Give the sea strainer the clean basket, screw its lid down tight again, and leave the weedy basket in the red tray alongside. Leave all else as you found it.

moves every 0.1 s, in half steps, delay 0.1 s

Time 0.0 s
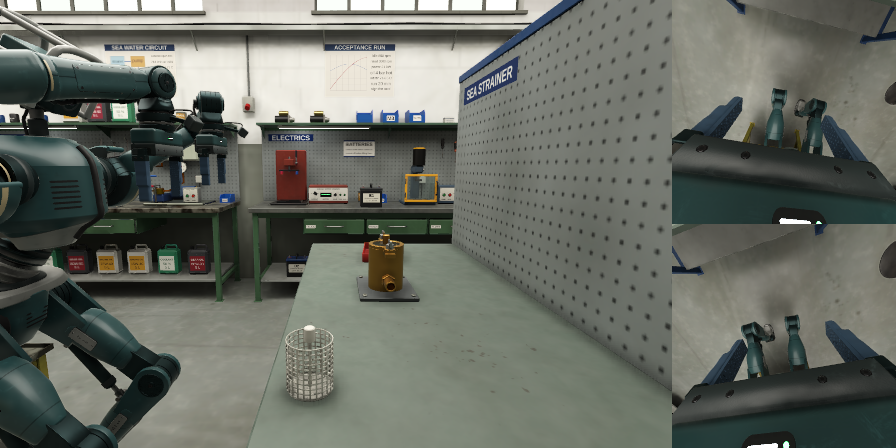C508 R413511431500600501497501400110e379469365 L414507505500600500497500400110e381464572

hold
B503500500
B511501501
B521502502
B532503503
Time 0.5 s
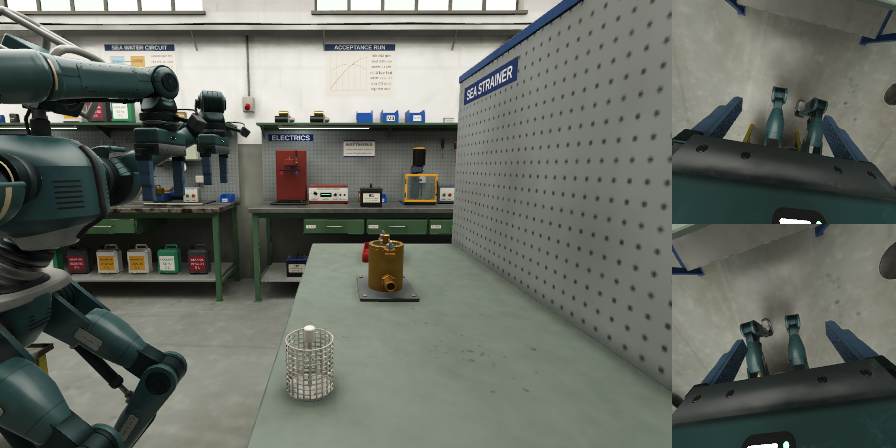C508 R416510432500600501497501400110e381469365 L417507505500600500497500400110e383464572

B541503503
B549504504
B556504504
B561505505
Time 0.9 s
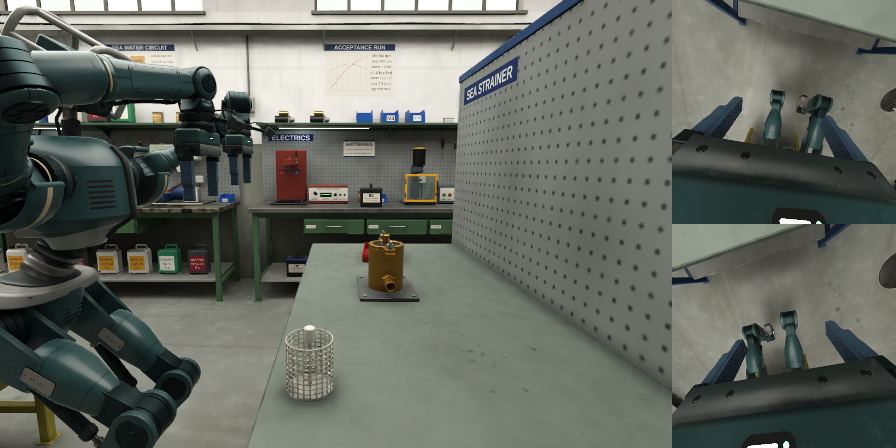C508 R436510434500600501498501400110e400469367 L436507507500600500498500400110e399464573

B563505505
B565506505
B565506505
B563505505
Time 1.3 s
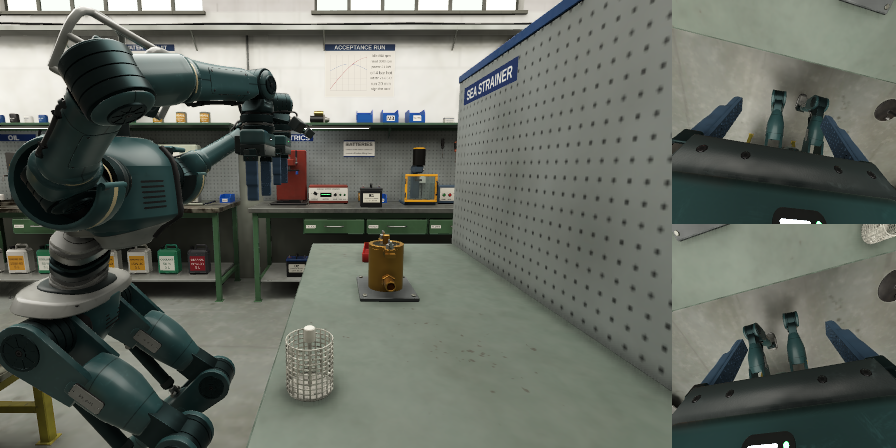C508 R465510437500600501500501400110e429469369 L464507510500600500499500400110e426464576

B559505505
B555504505
B547504504
B539503503
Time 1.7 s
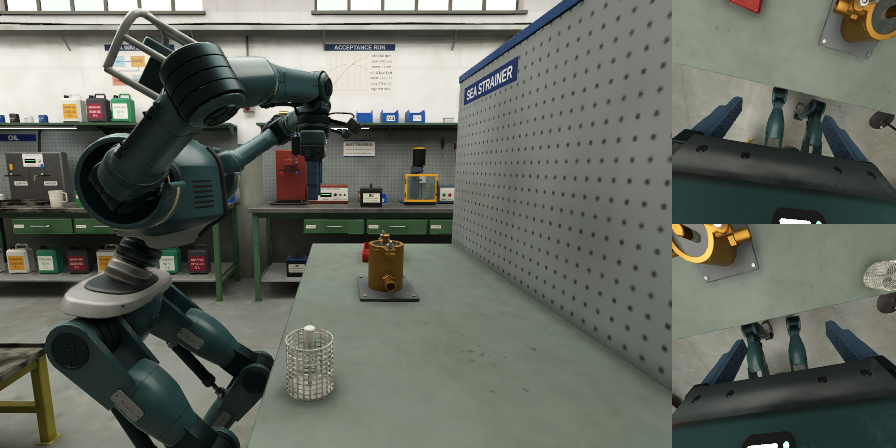C508 R491511440500600501501501400110e458469372 L489507514500600500501500400110e451464579

B530503502
B519502502
B509501501
hold
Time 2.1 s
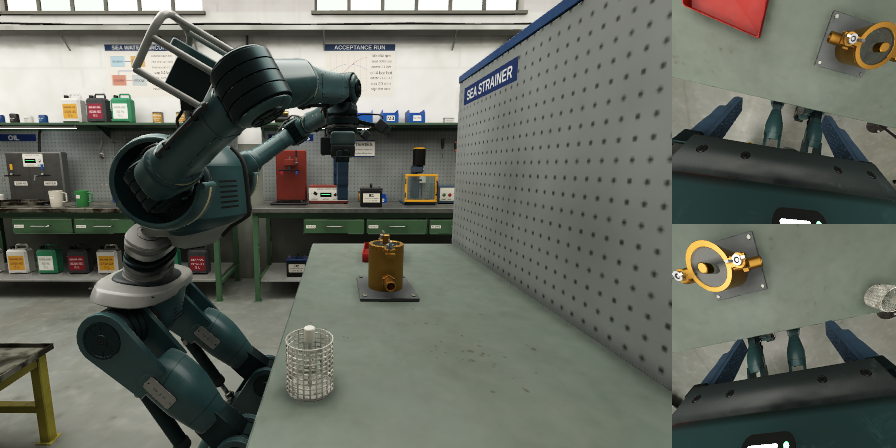C508 R503511442500600501502501400110e472469374 L501507516500600500502500400110e464464581

hold
hold
hold
R511504506500500500460 L509504505500500500460
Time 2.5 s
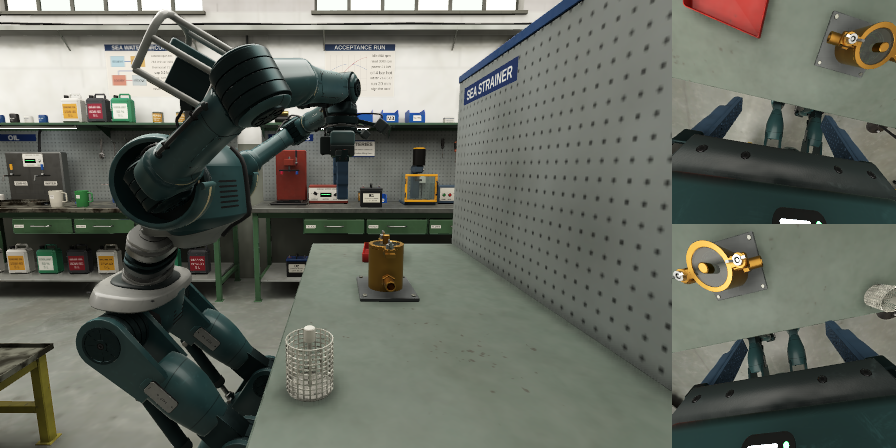C508 R503511442500600501502501400110e473469374 L500507516500600500502500400110e464464581

R524510514500500500460 L519510509500500500460
R542518525500500500460 L532520514500500500460
R558524533500500500460 L544526520500502500460
R571530541500502500461 L555532526500502500460
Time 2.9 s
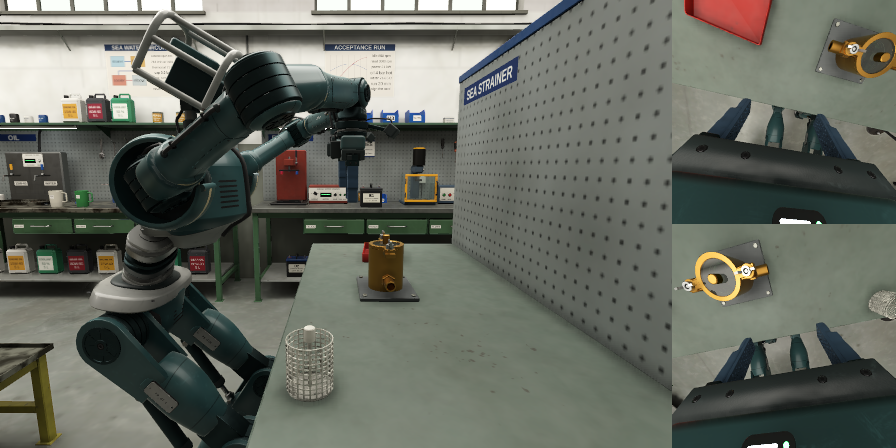C508 R510513446500600501502501400082e476470378 L506510518500600500501500400084e466466581

R578536547 L562534527
R576544543e537514563 L557532525
R565552537499502498500e531518556 L549528522502502499500
R542550525 L536520517
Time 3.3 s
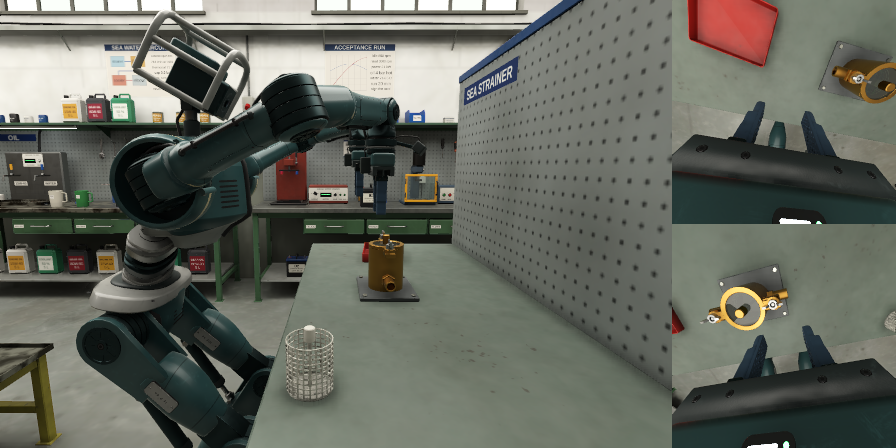C508 R527522455500600500500500400048e485474391 L518517523499600500501500400049e469471580

R521546513500500500500 L523512512
R508530503 L511504504
R503514501
hold
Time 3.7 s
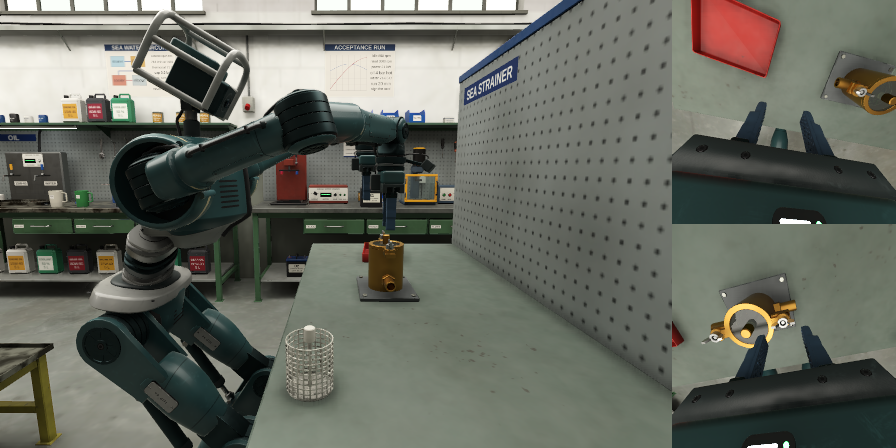C508 R531530458499600500500500400048e489478396 L523519525500600500500500400049e471472579

R500502500
hold
hold
hold
R500510500500502500500
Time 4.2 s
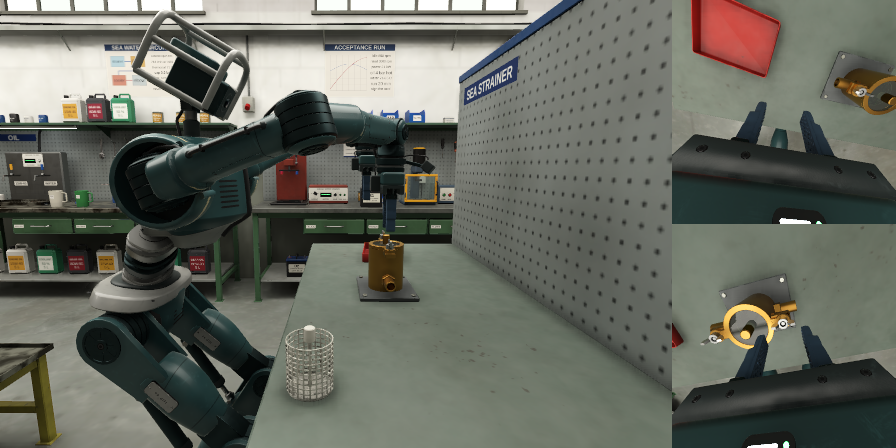C508 R531531458500600500500500400048e489479396 L523519525500600500500500400049e471472579

R503522501500504500500
R503530501500504500500
R501532502499504498500
R500528500
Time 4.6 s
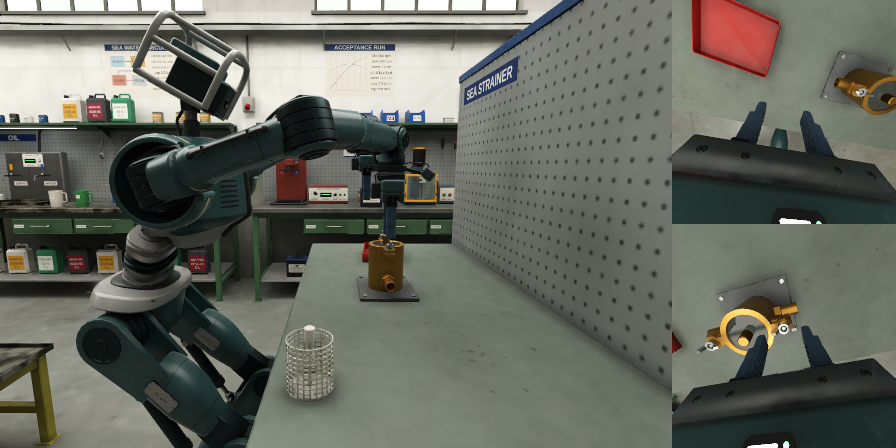C508 R531536458500600500497500400048e489480396 L523519525500600500500500400049e471472579

R500522500
R500512500
hold
hold
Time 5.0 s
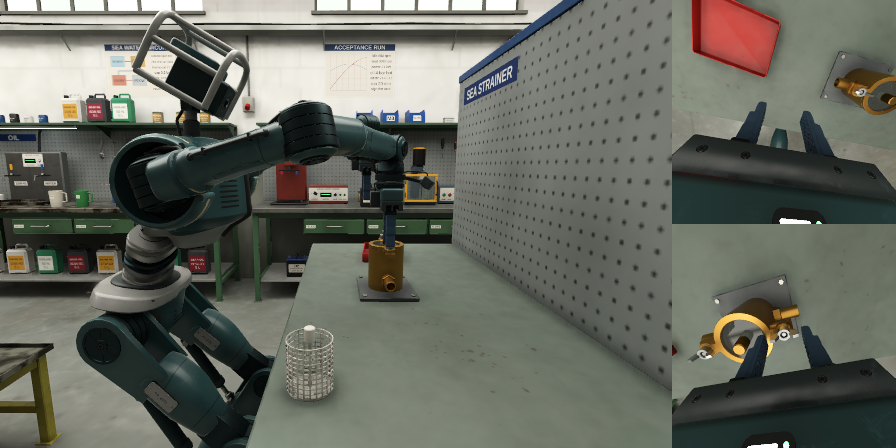C508 R531539458500600500497500400048e490482396 L523519525500600500500500400049e471472579

R500500500500500500478
hold
hold
hold
R500500500501494502500
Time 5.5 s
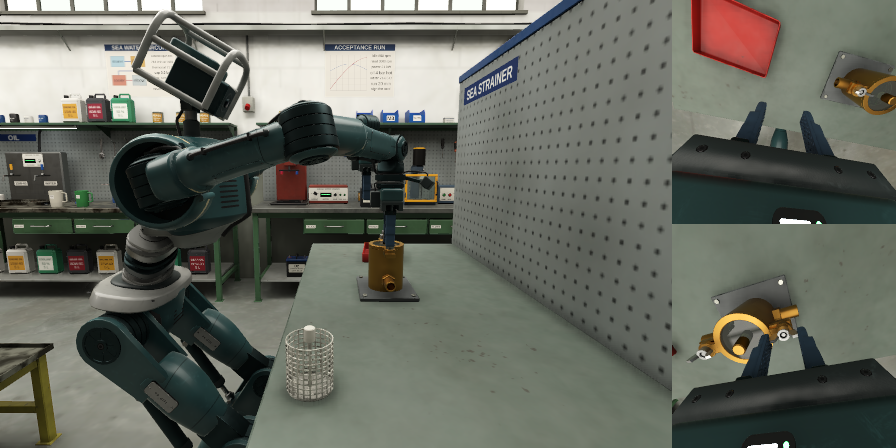C508 R531539458500600500496500400037e490482396 L523519525500600500500500400049e471472579

R500500500501466502500
R500500500501436502500
R500500500501424502500
R501500502501428502500
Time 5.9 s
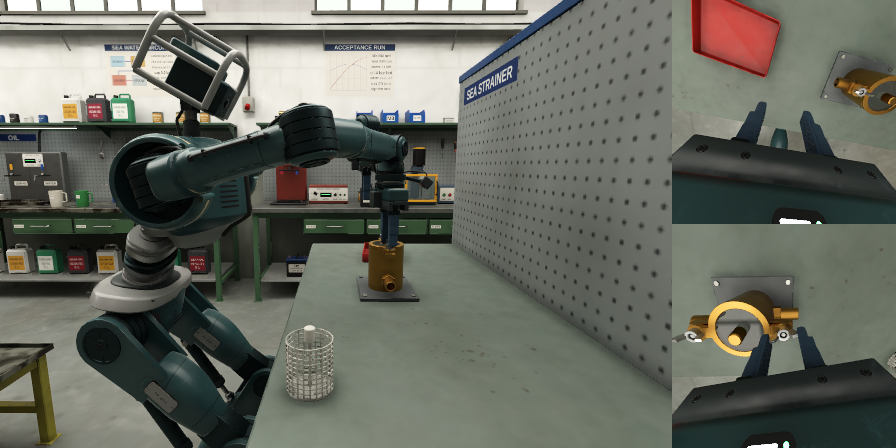C508 R531539458500600500529499404037e490484395 L523519525500600500500500400049e471472579

R499500503501454502500
R499500503e498494501
hold
hold
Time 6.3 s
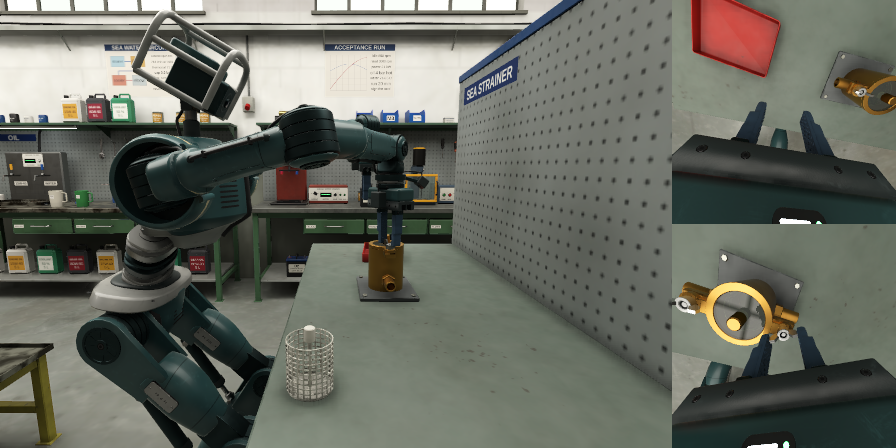C508 R531539458501600500554499416037e490484395 L523519525500600500500500400049e471472579

R499500503501500502512
hold
hold
hold
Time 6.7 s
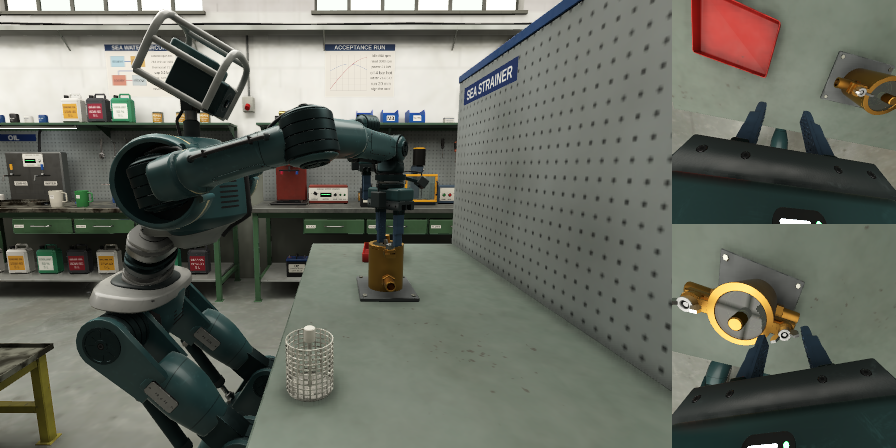C508 R531539458500600500554500416049e490484395 L523519525500600500500500400049e471472579

R503500501
R518496507
R533494510
R531496497
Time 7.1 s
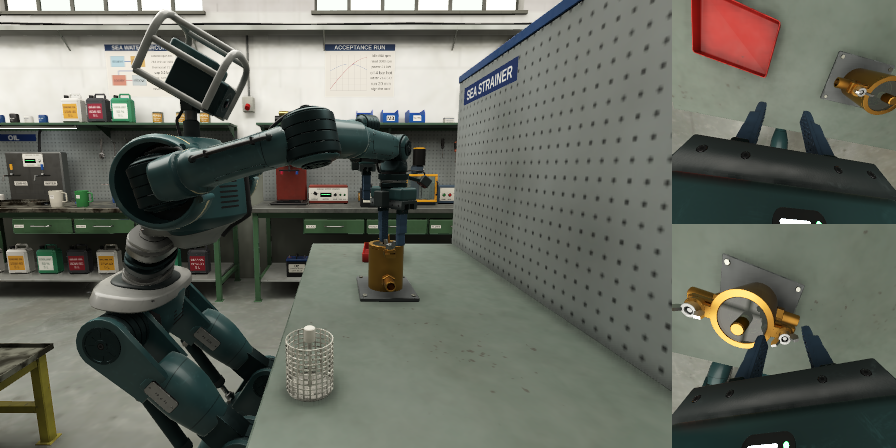C508 R534539459500600500554500416049e491484397 L523519525500600500500500400049e471472579

R516500482
R487500475
R465500476500502500500
R464498472
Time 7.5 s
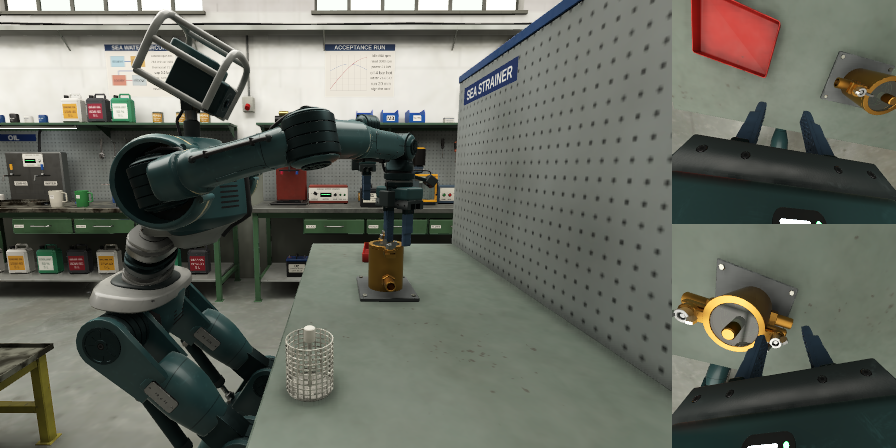C508 R535539456500600500554500416049e491485396 L523519525500600500500500400049e471472579

R472498466500502500500
R495500463
R516500467 L500502500
R531500482498502501500
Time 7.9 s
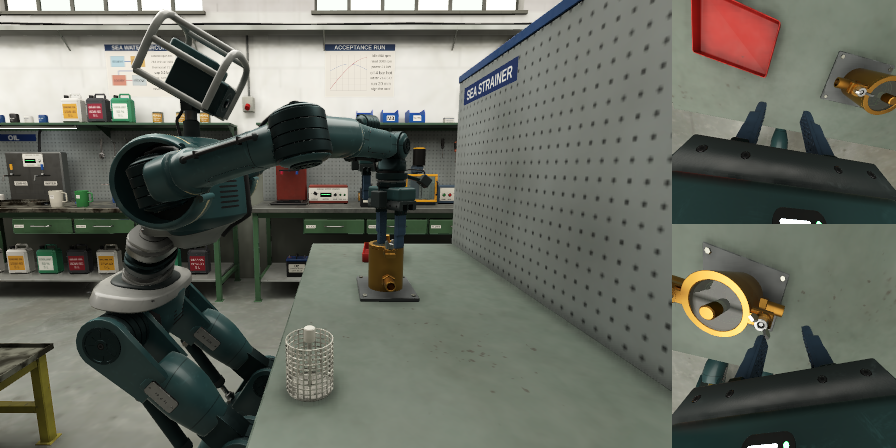C508 R531538449500600500553500415049e487484388 L523519525500600500500500400049e471472579

R541500499 L500500500
R541500519
R535500530500502500500
R514502537
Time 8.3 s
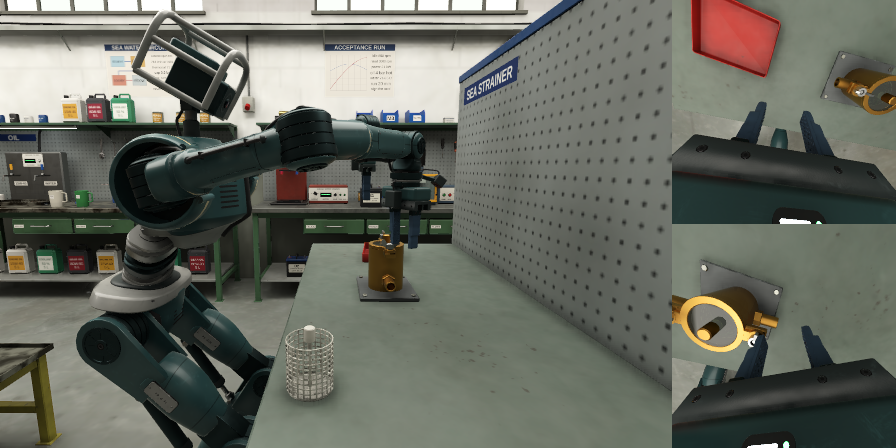C508 R539538450499600500552500414049e489485392 L523519525500600500500500400049e471473579

R490500537501502497500
R471498524501502497500
R460498509
R456500489500502500500
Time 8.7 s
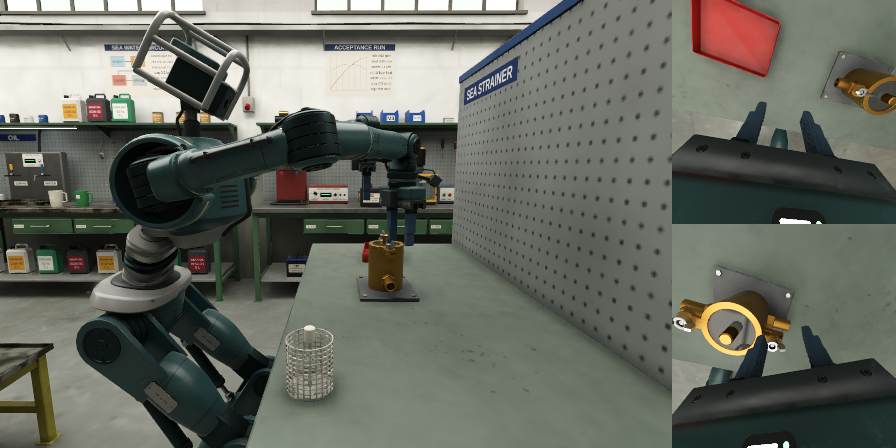C508 R537538456501600500550500414048e491485397 L523519525500600500500500400049e471473579

R457500473e481488458
R479500463501502502500
R503498463
R521500473500502500500
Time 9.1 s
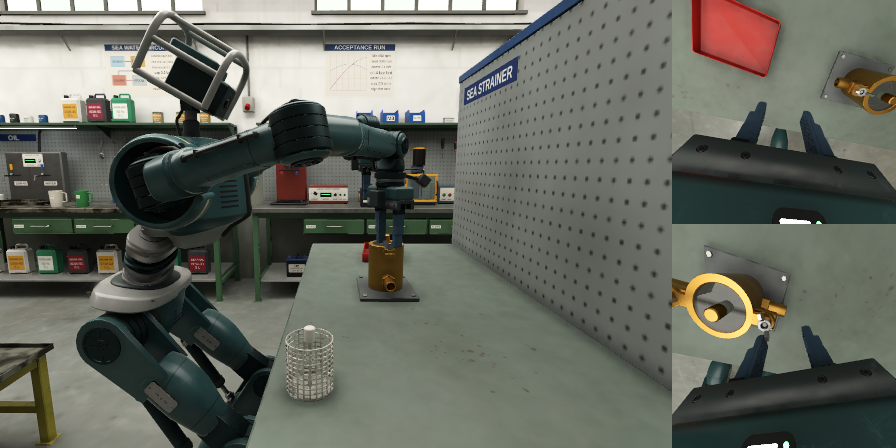C508 R531538450500600500549500413049e488483389 L523519525500600500500500400049e471473579

R534500483
R542500501498502501500
R542500521
R528500534500502500500
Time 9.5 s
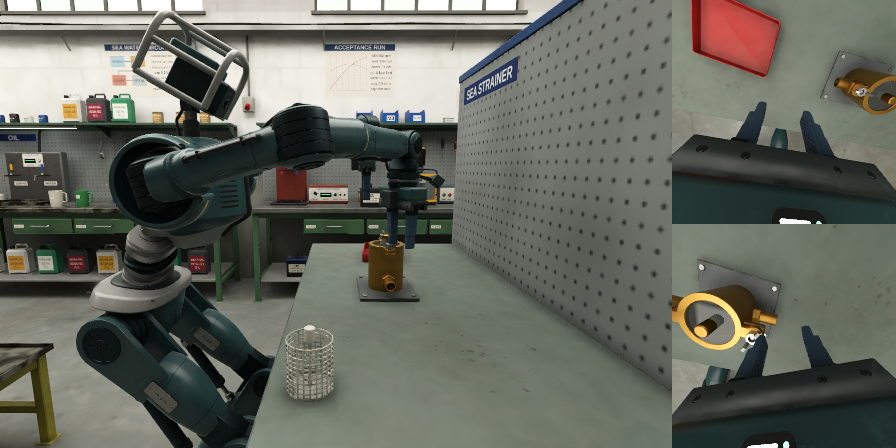C508 R538538448500600500548500412049e488485390 L523519525500600500500500400049e471473579

R506500539
R484500533499502498500
R471500524
R459500505502502499500
